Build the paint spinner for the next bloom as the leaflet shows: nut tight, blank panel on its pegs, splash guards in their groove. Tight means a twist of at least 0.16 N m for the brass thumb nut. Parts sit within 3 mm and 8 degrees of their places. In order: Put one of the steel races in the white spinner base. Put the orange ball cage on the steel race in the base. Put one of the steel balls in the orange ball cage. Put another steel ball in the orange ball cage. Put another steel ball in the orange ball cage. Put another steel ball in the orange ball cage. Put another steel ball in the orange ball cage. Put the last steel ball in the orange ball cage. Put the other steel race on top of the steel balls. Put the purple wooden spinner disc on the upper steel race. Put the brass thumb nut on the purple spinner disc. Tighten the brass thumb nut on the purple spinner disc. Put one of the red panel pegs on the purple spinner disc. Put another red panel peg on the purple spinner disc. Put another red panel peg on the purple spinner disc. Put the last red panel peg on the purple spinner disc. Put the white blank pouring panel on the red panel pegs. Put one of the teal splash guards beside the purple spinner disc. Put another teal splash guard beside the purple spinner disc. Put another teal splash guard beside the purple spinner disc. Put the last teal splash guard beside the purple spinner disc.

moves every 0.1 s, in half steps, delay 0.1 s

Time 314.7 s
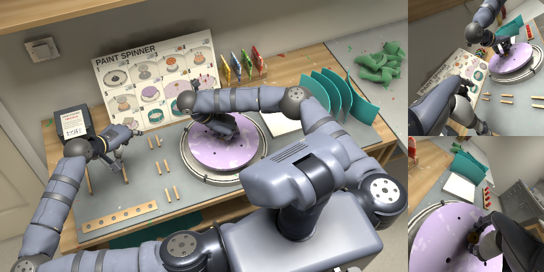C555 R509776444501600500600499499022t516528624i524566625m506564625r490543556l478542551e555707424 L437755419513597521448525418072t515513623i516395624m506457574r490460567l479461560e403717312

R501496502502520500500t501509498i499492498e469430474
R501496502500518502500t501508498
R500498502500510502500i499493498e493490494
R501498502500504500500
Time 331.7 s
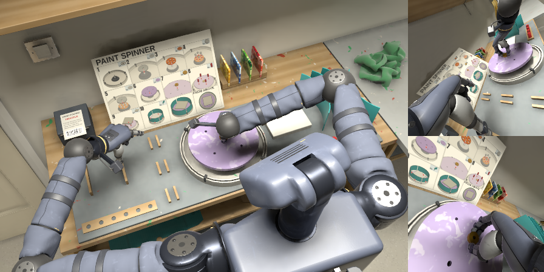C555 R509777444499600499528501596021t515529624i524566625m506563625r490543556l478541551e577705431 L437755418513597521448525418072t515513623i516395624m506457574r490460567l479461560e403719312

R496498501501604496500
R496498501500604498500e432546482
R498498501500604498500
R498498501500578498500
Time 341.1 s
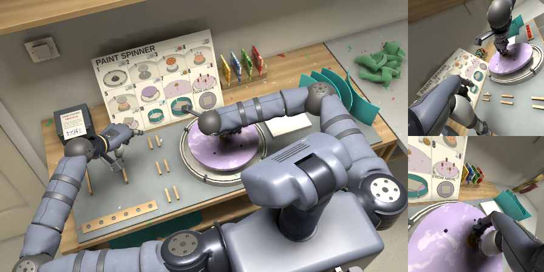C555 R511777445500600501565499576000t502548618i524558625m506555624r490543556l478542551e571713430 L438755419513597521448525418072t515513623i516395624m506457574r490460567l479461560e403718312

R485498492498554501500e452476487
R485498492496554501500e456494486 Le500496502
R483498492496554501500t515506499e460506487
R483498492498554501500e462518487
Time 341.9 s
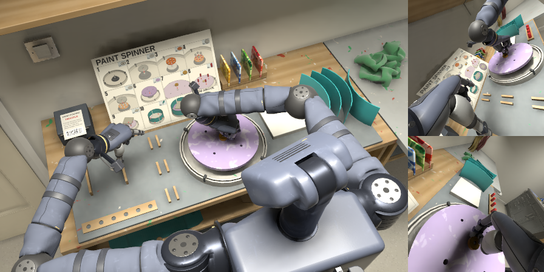C555 R510777445500600502599500512000t502556615i522552624m507557625r490543556l478542551e559713426 L438755419513597521448525418072t515513623i516395624m506457574r490460567l479461560e403717312

R485498492e487500495
Ri499492497m498484493e491498496
Rt514503500i498491497m498483492 Le500506498
Rt514504500
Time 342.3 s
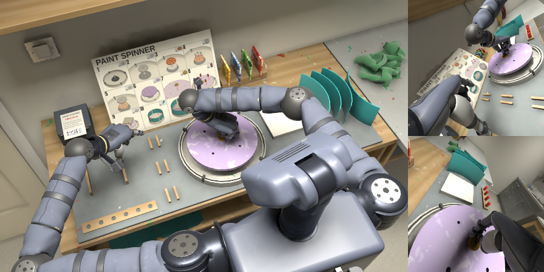C555 R510776445500600501600500498000t503557615i523551624m508558626r490543556l478542551e558713425 L438755419513597521448525418072t515513623i516395624m506457574r490460567l479461560e403717312

hold
Ri497490496m495483492
R487494495t513504499
R485488494m497482492
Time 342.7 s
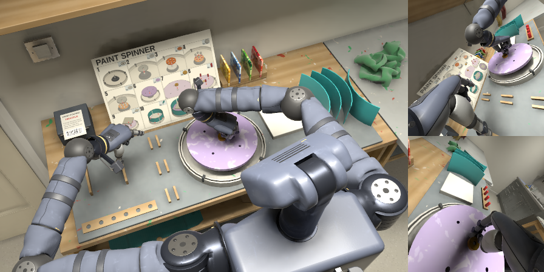C555 R510776445501600501600500498000t502556616i523551624m505559627r490543556l478542551e558713425 L438755419513597521448525418072t515513623i516395624m506457574r490460567l479461560e403718312

R483478492e492478498
R485470492e491470496
R492474492t511507498m500480490e497474497
R495482495498500500500t508506498m499481490
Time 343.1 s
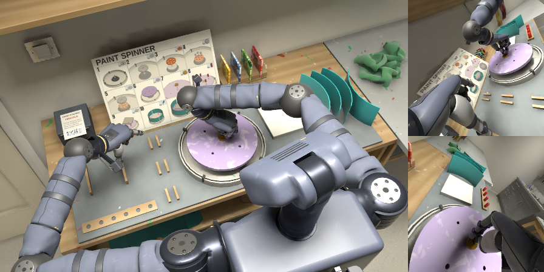C555 R509773445500600501600500498000t509555617i522546623m506559628r490543556l478542551e557709425 L437755419513597521448525418072t515513623i516395624m506457574r490460567l479461560e403717312

Rt508508497m499481490
R502498500t508509496
Rt506510495i500497499m494481490 L502500500
hold
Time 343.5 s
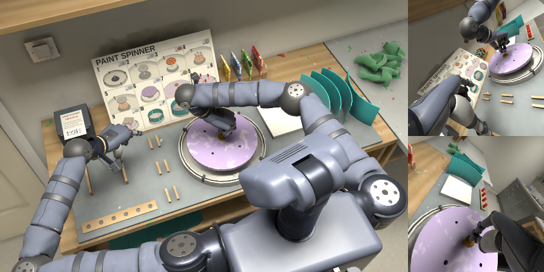C555 R508770445500600500600500498000t511553619i521544621m511557628r490543556l478542551e557707424 L437755418513597521448525418072t515513623i516395624m506457574r490460567l479461560e403718312

R500500498t506509496l500500499
R499500498t505501499i500502501m495486493r500501498l500501498
Rt504493503i501505503m495490496
R500500500t504490504i502507504m497492497r500501499
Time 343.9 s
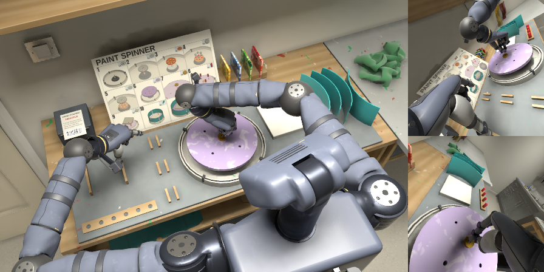C555 R508770444500600500600500498000t511552619i522545622m508557628r490543555l478543550e557707424 L437755419513597521448525418072t515513623i516395624m506457574r490460567l479461560e403718312

R502502500t504487504i502509503m499497498r500500501l500499501
R502504500t504479504i503516503m500510501r500499503l501499502
Rt503472503i502522502m500518500r500497510l501498507
R500496500t501477501i501519500m499520499l501498506
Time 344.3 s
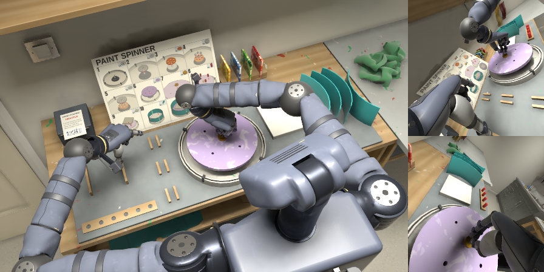C555 R509771444500600500600500498015t515532623i525561627m507563628r490542558l478541552e557708424 L437755419513597521448525418072t515513623i516395624m506457574r490460567l479461560e403718312

Ri499514499
Rt500495500m499505498r500499503l500499502
Rr500500502l500500502
Rl500500502
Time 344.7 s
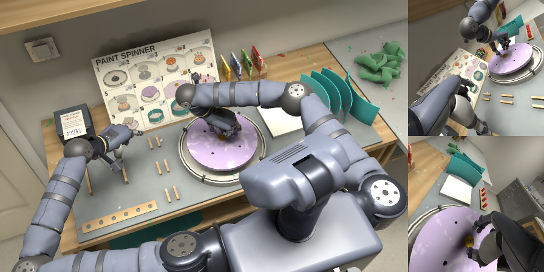C555 R509770444500600500600500498041t515518624i524575626m506575626r490540566l478540558e557707424 L437755419513597521448525418072t515513623i516395624m506457574r490460567l479461560e403718312

Rt500501501m500499499
hold
Rl500499501
R502498499
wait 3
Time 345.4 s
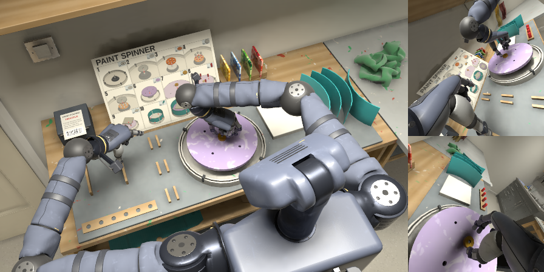C555 R509770444500600500600500498040t515519624i524575626m506574625r490540566l479539559e557707425 L437755419513597521448525418072t515513623i516395624m506457574r490460567l479461560e403718312

Rl501500500
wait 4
R500500500500494500500
R502500499500460500500
R503500497500424500500
R503498497500406500500e533444508
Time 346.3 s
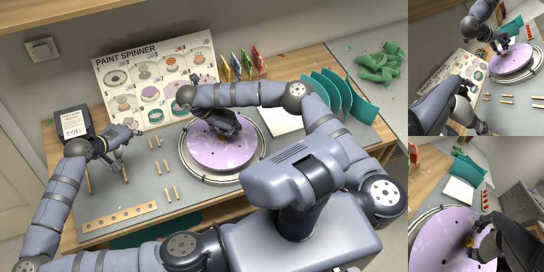C555 R509770444500600500598500518040t515519624i524575626m506574625r490540566l479539559e560705426 L437755419513597521448525418072t515513623i516395624m506457574r490460567l479461560e403718312

R502498499500404500500e536432504
R502498499500404500500
R500500498500410500500
R502500500500444500500
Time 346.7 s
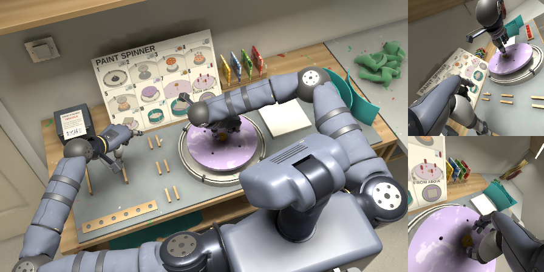C555 R509770444500600500563500578040t515519624i524575626m506574625r490540566l479539559e570694428 L437755418513597521448525418072t515513623i516395624m506457574r490460567l479461560e403718312

R502500500500480500500
hold
hold
hold
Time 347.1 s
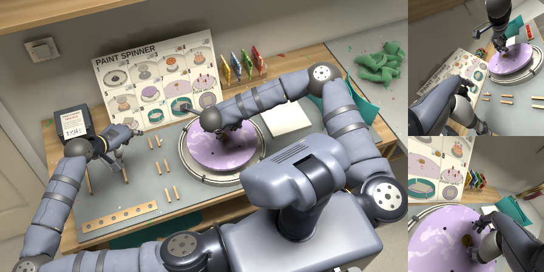C555 R509770444501600500549499587040t515519624i524575626m506574625r490540566l479539559e572694428 L437755419513597521448525418072t515513623i516395624m506457574r490460567l479461560e403718312

hold
hold
R494504499
R488508499
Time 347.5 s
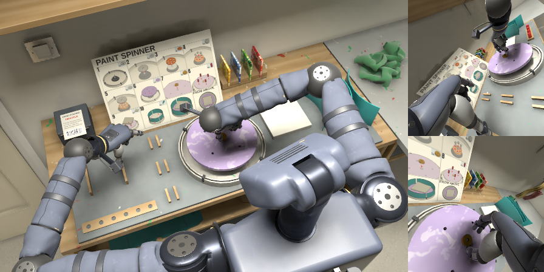C555 R509770444500600500549500587040t515519624i524575626m506574625r490540566l479539559e571694428 L437755419513597521448525418072t515513623i516395624m506457574r490460567l479461560e403718312

R490514500
R496518501
R500520500
R502518500
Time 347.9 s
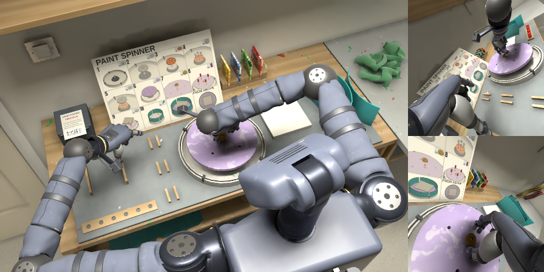C555 R507774444500600500549500587040t515519624i524575626m506574625r490540566l479539559e569696428 L437755419513597521448525418072t515513623i516395624m506457574r490460567l479461560e403718312

R502514500
R500508500
R500504498
hold
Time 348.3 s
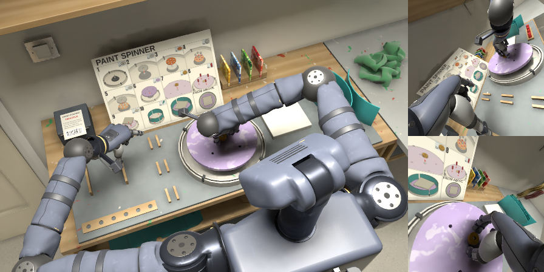C555 R507776444500600500549500587040t515519624i524575626m506574625r490540566l479539559e569698428 L437755419513597521448525418072t515513623i516395624m506457574r490460567l479461560e403718312

hold
hold
R500500500500502500500t500505500i500494500m500495500
R500500500500506500500
R500500500500508500500t500505500i500494500
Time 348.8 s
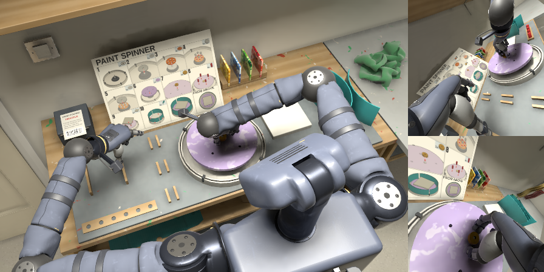C555 R508776444500600500550500587036t515521624i524572626m506572625r490540566l479539559e569698428 L437755419513597521448525418072t515513623i516395624m506457574r490460567l479461560e403718312

R500500500500508500500t500504500i500494500m500495500
R500500500500510500500t500504500i500494500
R500500500500514500500t500504500i500499500m500495500
R500500500500528500500t500505500m500495500
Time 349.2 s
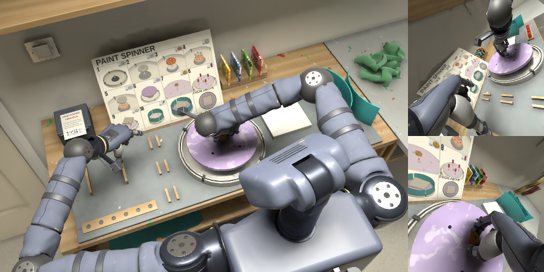C555 R508776444501600500555499583026t515526625i524567626m506567625r490540566l479539559e568699428 L437755419513597521448525418072t515513623i516395624m506457574r490460567l479461560e403718312

R500500500500544500500t500501500i499496499m500499500
R498498500500552500500t501510497i499492498m500496498r500500499l500500499
R498500500500554500500t503519494i498488497m500492496r500500497l500500497e475534494
R498500500500554500500t505525491i498487496m499489495e482546496
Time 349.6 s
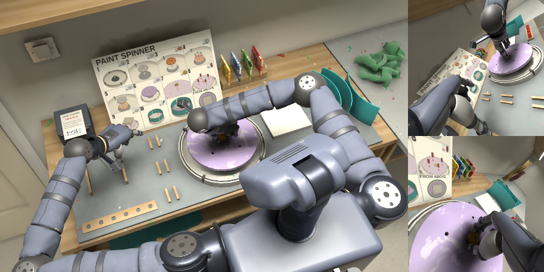C555 R507776444500600500580500561023t513528624i524565626m506566625r490540566l479539559e562704426 L437755419513597521448525418072t515513623i516395624m506457574r490460567l479461560e403718312

R500498500500550500500i498486496m499487495r500500497e488552497
R502500499500532500500t508524492i498487496r500500497l501501498
Rt509523492m499486494l501501498
R501498494i497490497r500500497l501501498
